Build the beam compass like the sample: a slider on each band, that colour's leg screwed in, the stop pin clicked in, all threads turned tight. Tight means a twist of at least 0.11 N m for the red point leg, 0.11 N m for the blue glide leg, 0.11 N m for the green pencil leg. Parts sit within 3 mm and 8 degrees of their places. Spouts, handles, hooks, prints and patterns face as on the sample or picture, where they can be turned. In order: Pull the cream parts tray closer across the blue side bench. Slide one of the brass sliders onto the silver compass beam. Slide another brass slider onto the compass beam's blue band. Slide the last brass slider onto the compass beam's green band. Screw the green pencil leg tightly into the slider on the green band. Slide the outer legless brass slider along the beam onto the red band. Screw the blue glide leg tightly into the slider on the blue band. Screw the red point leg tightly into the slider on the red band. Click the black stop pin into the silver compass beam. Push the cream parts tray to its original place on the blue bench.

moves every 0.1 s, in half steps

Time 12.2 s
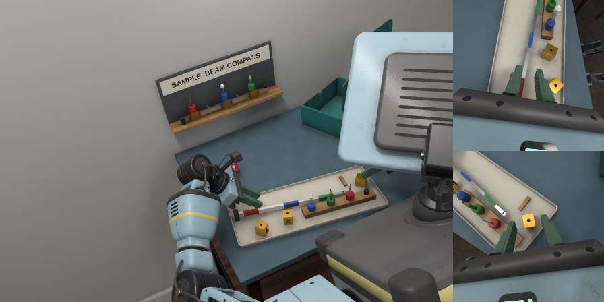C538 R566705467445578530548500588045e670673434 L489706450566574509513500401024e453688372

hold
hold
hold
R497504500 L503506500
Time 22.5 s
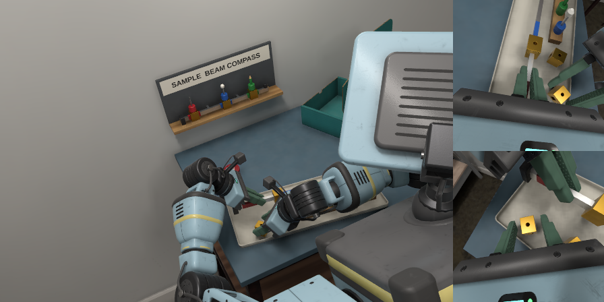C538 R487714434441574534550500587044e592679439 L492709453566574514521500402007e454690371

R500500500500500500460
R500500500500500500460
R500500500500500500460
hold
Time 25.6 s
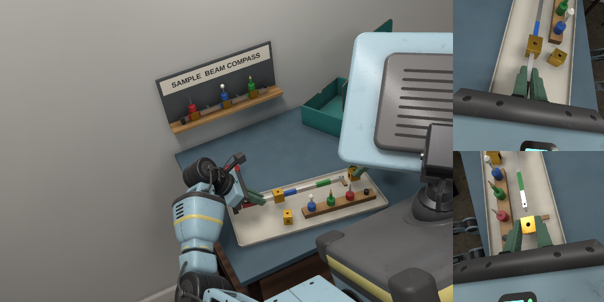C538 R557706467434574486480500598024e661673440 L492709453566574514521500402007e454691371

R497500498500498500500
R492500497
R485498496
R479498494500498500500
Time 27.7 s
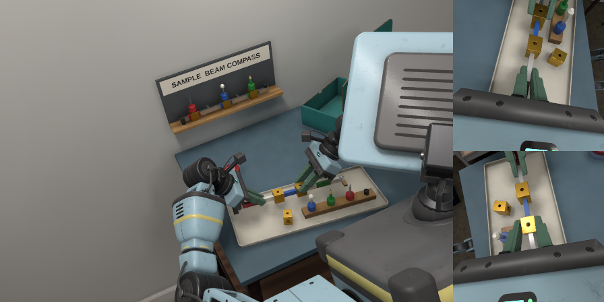C538 R516706458434574485478501598024e626675448 L492709453566574514521500402007e454690371

R457498490
R476500494500500500510
L502498501501498498500
hold
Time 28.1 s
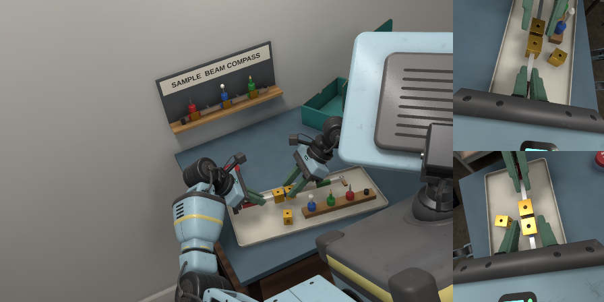C538 R509706456434574485478500598034e619674448 L492709453566574515521500402007e454691371

hold
R501500498
hold
hold
R504492501
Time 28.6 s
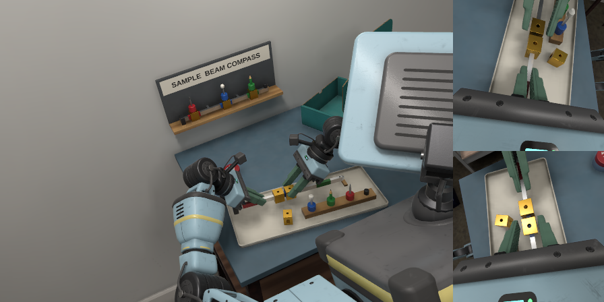C538 R509706456434574485478501598034e620674448 L492709453566574515522500402007e454691371

R507482501
R510466503
R512458501
R509462502
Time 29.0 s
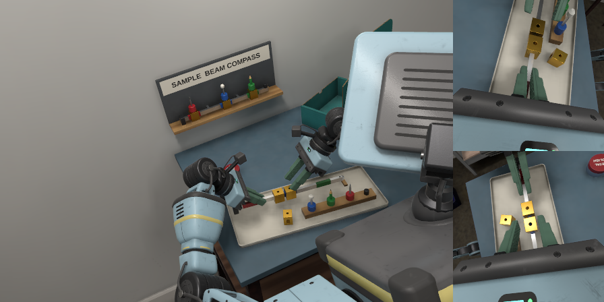C538 R512699457434574485478500598034e621671448 L492709453566574515522500402007e454691371

R504474501496506499500
R502486501474530495500e503486502
R500496500447556490500
R500500500436570488500
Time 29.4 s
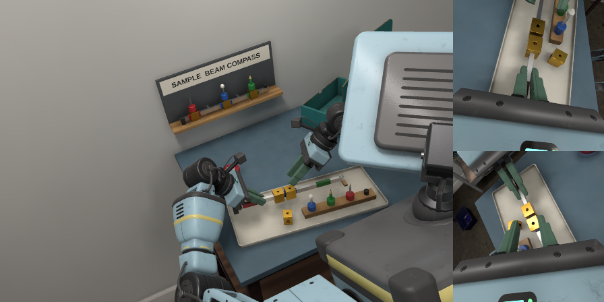C538 R512696457434574485508527596034e622669449 L492709453566574515522500402007e454690371

R501500498434572487500
R501500498435572485500
R498500499434574484500
R498500499435572485500
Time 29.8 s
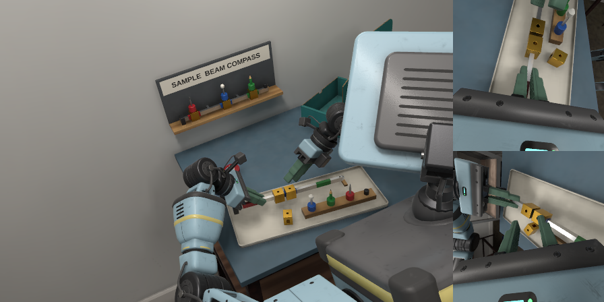C538 R512696457434574485556562555034e622669449 L492709453566574515522500402007e454690371

R500500500434572487500
R502500501434572487500
R500500500440568486510
R498500496467544490500
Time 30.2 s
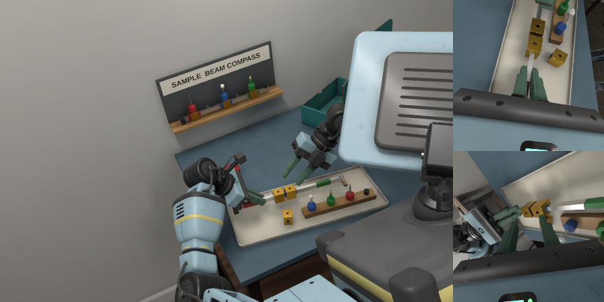C538 R512696457434574486575565491044e622669449 L492709453566574515522500402007e454690371

R499500492495516491500e495480504
R497500488513506487500
R493502482522506482500
R493504479526508477500
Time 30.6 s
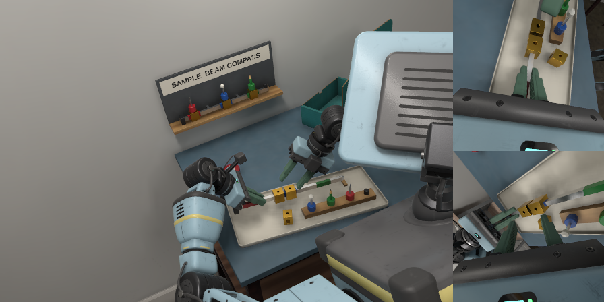C538 R511697454442582498582557492044e619663450 L492709453566574515522500402007e454690371

R493504479527508475500
R493508479526508477500
R494510478526508477500
R496510479526508477500
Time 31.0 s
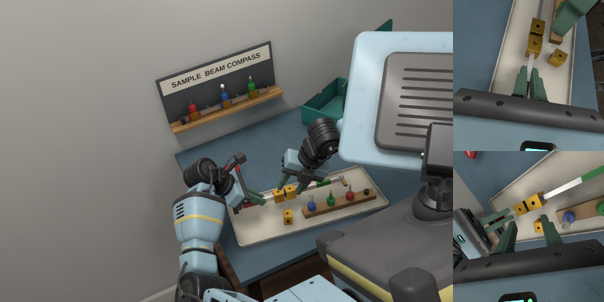C538 R510699449458589518590543497044e610656449 L492709453566574515522500402007e454690371

R496510479527508475500
R495512481527508475500
R495512481527508478500
R495512481526508477500
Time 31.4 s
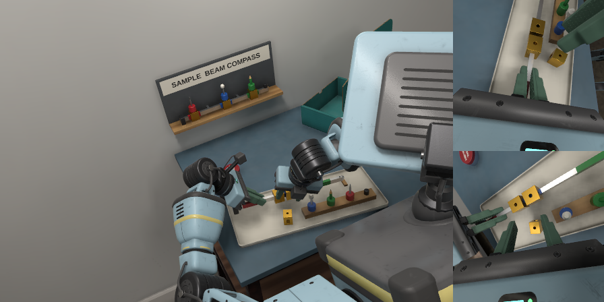C538 R509701445475589538596527499044e598650446 L492709453566574515522500402007e454690371

R496512479526508477500
R496512479527508475500
R495510481526508477500
R496508479524508478500e438482462
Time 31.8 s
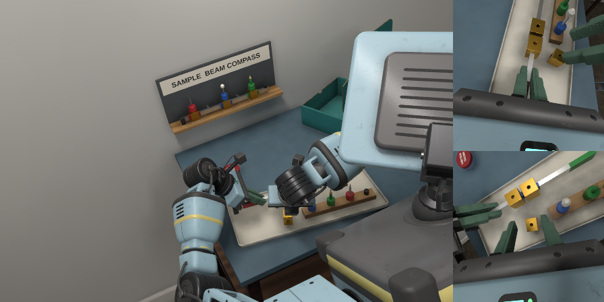C538 R507704441494583556599510497044e583647439 L492709453566574515522500402007e454690371

R498506480523508480500e439488461
R497502485518506483500
R497502490510502490500
R500498497505500496500
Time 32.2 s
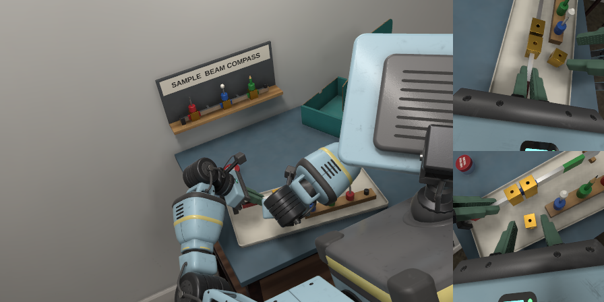C538 R507704438504576565600500494044e574645432 L492709453566574515522500402007e454691371

R501500498 L500498500
hold
hold
R500506503
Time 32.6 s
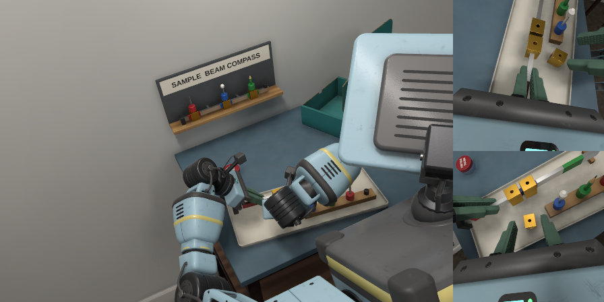C538 R507705438504576565600500494044e573645432 L492709453566574515522500402007e454691371

R501514506
R500524510500502500500
R500532513
R501532511
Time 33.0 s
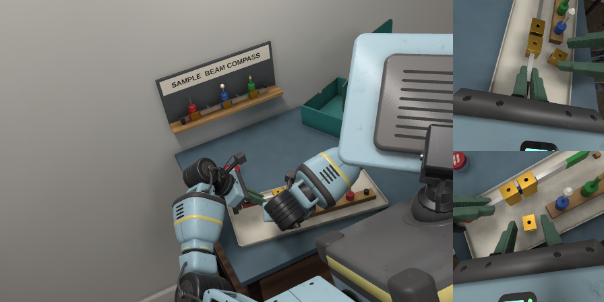C538 R507710441505576565600500493044e573648432 L492709453566574515522500402007e454691371

R501528511
R499518507
R500510503
R500504500
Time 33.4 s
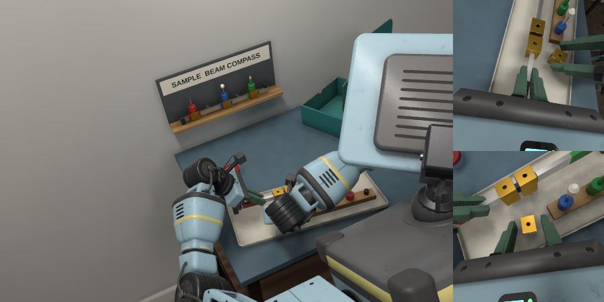C538 R507714442504576565600500493044e574651433 L492709453566574515522500402007e454691371

hold
R500500500500500500460
R500500500500500500460
R500500500500500500460
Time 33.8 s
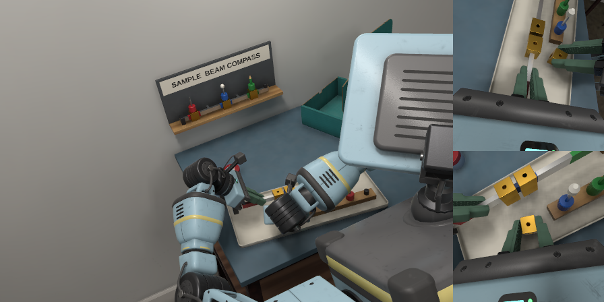C538 R507714442504576565600500493024e574651433 L492709453566574515522500402007e454691371

hold
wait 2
R501494498
R501488498
R500482500
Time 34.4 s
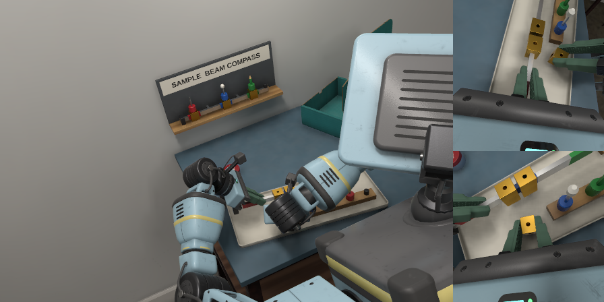C538 R507713442504576565600500493024e574650433 L492709453566574515522500402007e454691371

R500480500
R500480500
R500484500499496494500
R500492500499470472500
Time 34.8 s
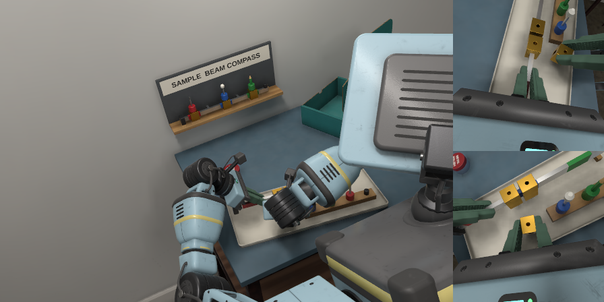C538 R507709442505576565600499494024e574648433 L492709453566574515522500402007e454691371

R500498500498440448500
R501500498496428436500
R500498497495426435500
R498498499495426435500
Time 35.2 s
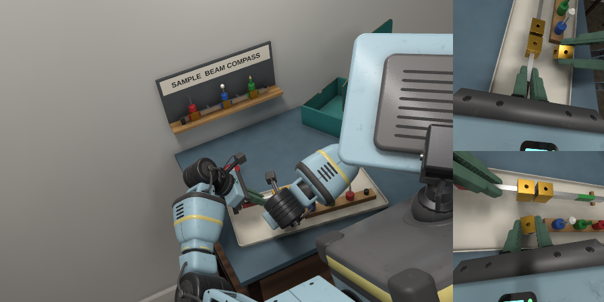C538 R507709442505575565581459541024e573643431 L492709453566574515522500402007e454691371

R500498500495426435500e500492497
R500500500495426435500
R500500500495424435500e502502501
R500498500496424434500e503504502
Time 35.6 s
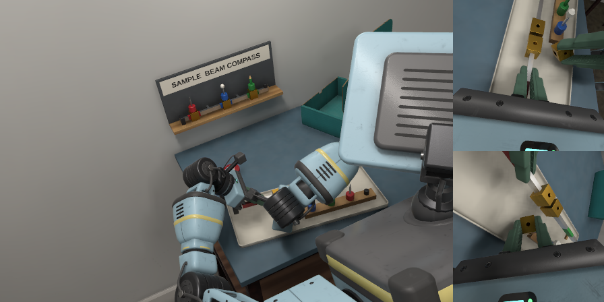C538 R507709442505576565520435574024e573642431 L492709453566574515522500402007e454691371

R503496500497430439500
R504490501494456465500
R509480505492482494500
R521460512484492511500
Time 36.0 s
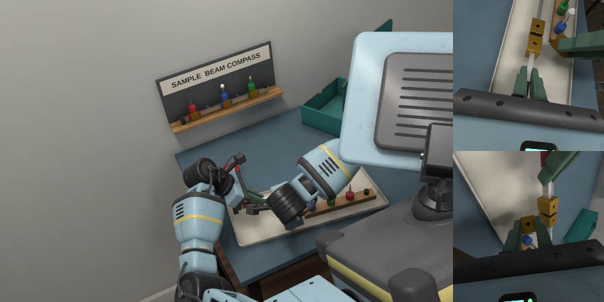C538 R508707442502577564477439575024e575639433 L492709453566574515522500402007e454691371

R535448514478494518500
R544444519476494522500
R550448524476492522500
R556458529473492522500
